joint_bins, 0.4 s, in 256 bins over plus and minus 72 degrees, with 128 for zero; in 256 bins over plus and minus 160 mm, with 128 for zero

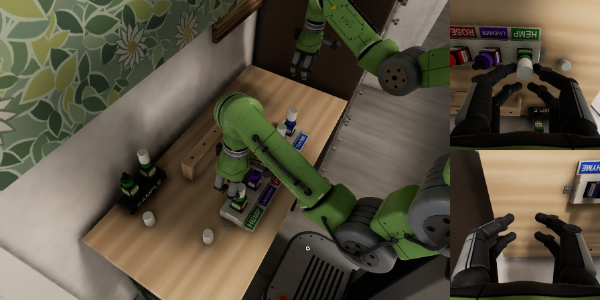R joints 23 -15 50 75 126 140 12, 432 -349 138, 0 0 -100, -2 100 0, 34, tips 19 -25 147, 18 25 147, -18 25 146, -18 -25 146. L joints -7 -10 16 109 119 151 36, 394 153 116, 0 -2 -100, -1 100 -2, 23, tips 18 19 147, 18 -20 147, -18 -12 145, -18 12 145. Torso joints 839. Base. Camera 208 511 763, 32 -53 -78, -84 -54 2

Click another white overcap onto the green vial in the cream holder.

128 128 128 128 128 128 128 69 128 128 128 128 128 128 128 128 128 128 128 128 128 128 127 128 129 127 129 40 128 131 128 128 124 128 128 129 127 128 126 127 128 128 128 128
